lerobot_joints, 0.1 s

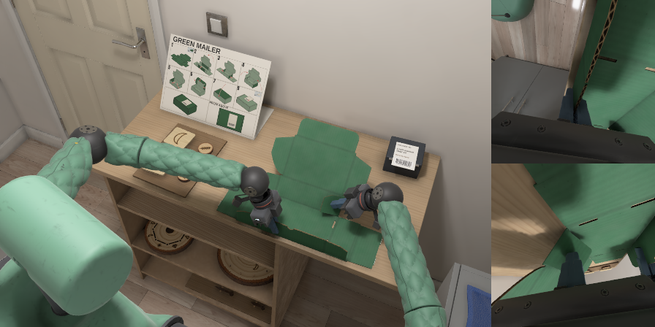R joints 43 49 -47 91 97 -66 -57, 832 -267 935, 13 70 -71, -98 17 -1, 0. L joints 72 25 -91 104 75 -65 -10, 679 -124 916, 0 -35 -94, 100 0 0, 3. Torso joints 778. Base. Camera -115 -422 2172, 60 30 -75, 43 -90 -2
{"right_j1.pos": 43.2, "right_j2.pos": 48.7, "right_j3.pos": -47.0, "right_j4.pos": 91.3, "right_j5.pos": 97.0, "right_j6.pos": -65.9, "right_j7.pos": -56.7, "right_grip.pos": 0, "left_j1.pos": 71.7, "left_j2.pos": 24.8, "left_j3.pos": -91.3, "left_j4.pos": 104.4, "left_j5.pos": 74.7, "left_j6.pos": -65.1, "left_j7.pos": -10.2, "left_grip.pos": 2, "t1.pos": 778.2, "forward.pos": 0.0, "left.pos": 0.0, "turn_left.pos": 0.0}

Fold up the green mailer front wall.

{"right_j1.pos": 42.4, "right_j2.pos": 50.4, "right_j3.pos": -46.3, "right_j4.pos": 93.1, "right_j5.pos": 98.6, "right_j6.pos": -67.2, "right_j7.pos": -58.2, "right_grip.pos": 0, "left_j1.pos": 71.7, "left_j2.pos": 24.6, "left_j3.pos": -91.4, "left_j4.pos": 104.2, "left_j5.pos": 74.8, "left_j6.pos": -65.1, "left_j7.pos": -10.6, "left_grip.pos": 0, "t1.pos": 778.1, "forward.pos": 0.0, "left.pos": 0.0, "turn_left.pos": 0.0}
